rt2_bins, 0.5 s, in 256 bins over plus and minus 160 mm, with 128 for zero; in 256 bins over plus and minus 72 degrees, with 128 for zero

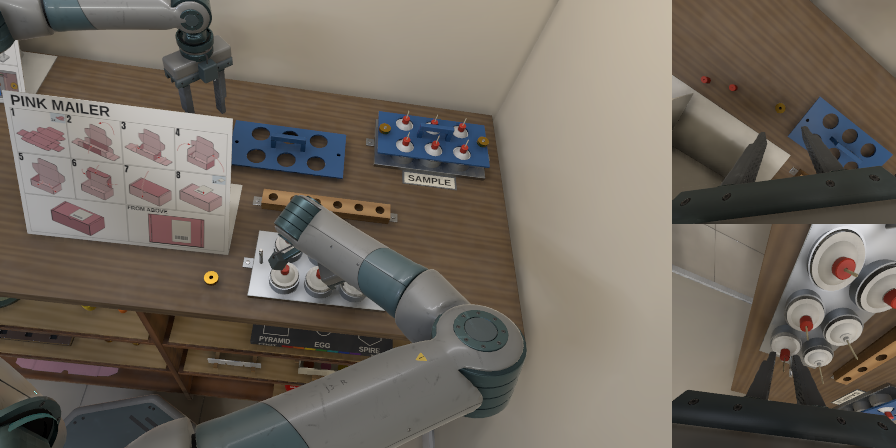R 624 -268 77, 35 -35 -87, 71 71 0, 30. L 725 211 142, 0 -1 -100, 97 -26 0, 64. Base. Camera 170 -388 950, 50 21 -84, 55 -83 12

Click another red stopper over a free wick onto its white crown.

0 109 100 184 134 134 128 195 85 193 101 114 132 128 164 128 128 128
